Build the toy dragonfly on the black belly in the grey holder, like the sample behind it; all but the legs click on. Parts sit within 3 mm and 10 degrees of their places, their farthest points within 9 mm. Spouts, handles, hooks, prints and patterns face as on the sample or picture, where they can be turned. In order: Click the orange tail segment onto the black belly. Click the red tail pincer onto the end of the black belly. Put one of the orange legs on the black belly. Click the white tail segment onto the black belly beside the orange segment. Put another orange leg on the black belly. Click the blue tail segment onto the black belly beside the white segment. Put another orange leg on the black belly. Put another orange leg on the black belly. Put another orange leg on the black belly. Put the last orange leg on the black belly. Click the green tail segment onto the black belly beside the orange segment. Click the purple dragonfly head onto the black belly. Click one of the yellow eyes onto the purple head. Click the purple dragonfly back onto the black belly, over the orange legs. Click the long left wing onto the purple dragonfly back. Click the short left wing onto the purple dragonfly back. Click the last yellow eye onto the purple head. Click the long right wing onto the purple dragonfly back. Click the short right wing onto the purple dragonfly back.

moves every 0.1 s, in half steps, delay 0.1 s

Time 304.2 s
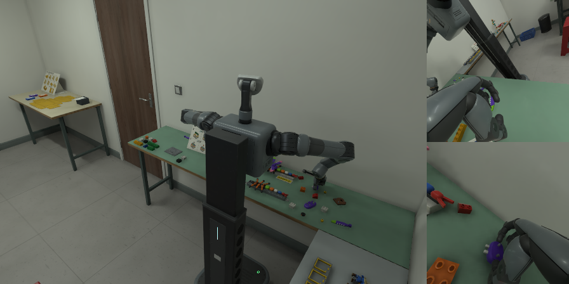C528 R673774605500600501563499578022t516519608i526572609m506544569r487540561e657662525 L485745694500600499471500596013t518475608i526433609m506456575r487460567e457663644

R466408502
R434414507500502500500t503513496m500500497r500501497
R402434509498504502500
R380460513498506500500
R372482514500506500500m500501498r500501499e498512532
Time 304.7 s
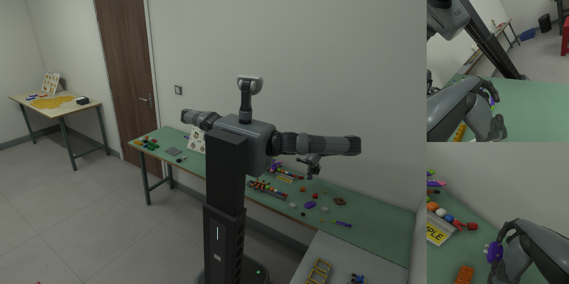C528 R657754606500600501564500577022t517519608i526572609m506544565r487541557e658650519 L485744694500600500471500596013t518475608i526433609m506456575r487460567e457663644

R368496514500506500500
R370500514500506500500
R368502512498506500500
R368500512498506500500
R370498514500504500500
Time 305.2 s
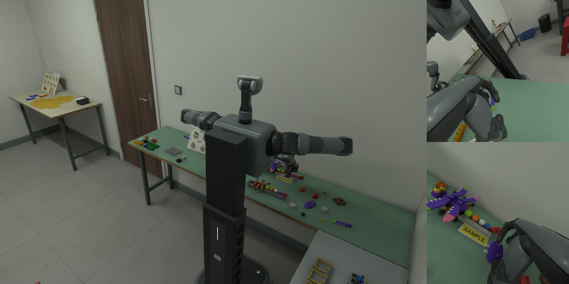C528 R621753610500600500569500573023t517519608i526572609m506545564r487542557e656658531 L485745694500600500471500596013t518475608i526433609m506456575r487460567e457663644

R370500514500504500500
R370500514500506500500
R368500512500506500500
R370504512500506500500e421526605
R378512512500506500500e409494617
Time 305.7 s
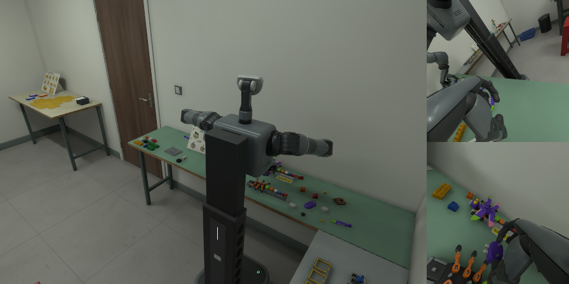C528 R586753613500600500572500569023t517519608i526572609m506545564r487542557e644673553 L485745694500600500471500596013t518475608i526433609m506456575r487460567e457663644

R396526511e405482605
R420540509500502500500e415498571
R452548505
R480546500
R496532498
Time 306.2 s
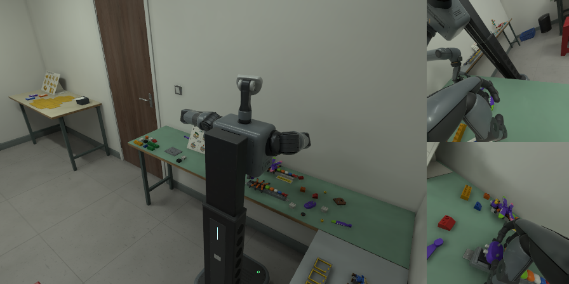C528 R564762616500600500574499567023t517519608i526572609m506545564r487542557e622673576 L484745694500600500470501596013t518475608i526433609m506456575r487460567e457663644

R500516498
R498506500
hold
hold
hold
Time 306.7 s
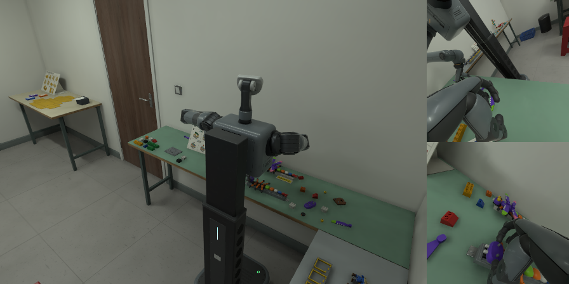C528 R564766616500600501574500567023t517519608i526572609m506545564r487542557e620676575 L484745694500600500471500596013t518475608i526433609m506456575r487460567e457663644

hold
hold
R502502502500502500500
R502504504500504500500
R500504504
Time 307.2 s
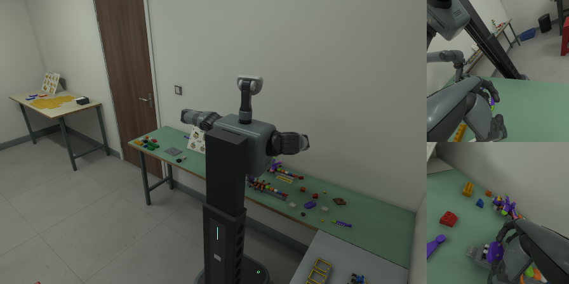C528 R565766616500600501575500566023t517519608i526572609m506545564r487542557e621676575 L485745694500600500471500596013t518475608i526433609m506456575r487460567e457663644

R500504502500502500500
R502506502
R504508502
R506508500
R506506500
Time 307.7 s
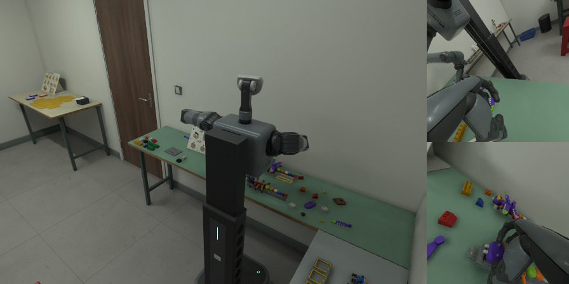C528 R565768617500600500576500565023t517519608i526572609m506545564r487542557e620677575 L485745694500600500471500596013t518475608i526433609m506456575r487460567e457663644

R504506500
R500508500
R500508500
R502510500
hold
R502508500
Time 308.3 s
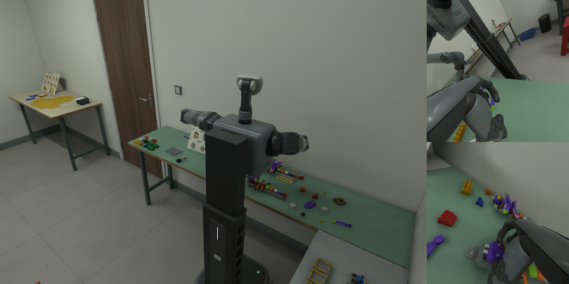C528 R565769617500600501576500565023t517519608i526572609m506545564r487542557e620677575 L484744694500600500471500596013t518475608i526433609m506456575r487460567e457663644

hold
hold
R502512500t503516496i499484493r500501500
R502516500
R502520498
R502522500
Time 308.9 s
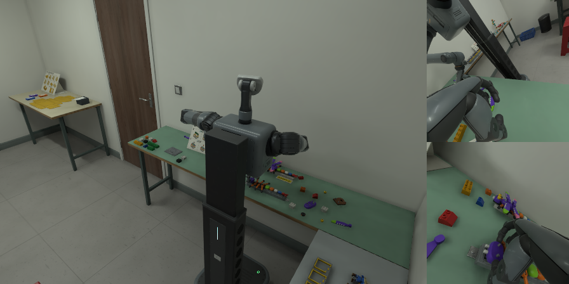C528 R565769617500600501576500565023t517519608i526572609m506545564r486543556e620678575 L484744694500600500471500596013t518475608i526433609m506456575r487460567e457663644

R502524500t502517495
R502528498
R502528498
R502528498
hold
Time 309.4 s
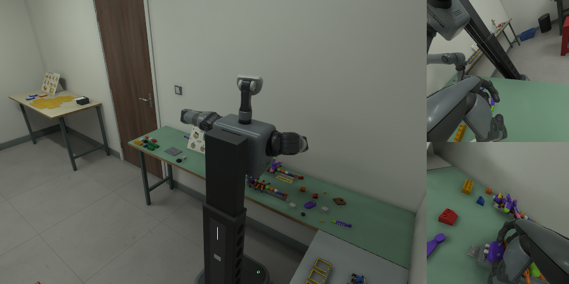C528 R565770616500600502576499565023t516519607i526573608m506545564r486543556e619678575 L484744694500600500471500596013t518475608i526433609m506456575r487460567e457663644

R504528500
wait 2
R504518500t501508499i499491498
R504510500t500500501i500499500
R504504500t500499500i500501500
R502502500t500498500i500502500
R502498498t500497500i500503500
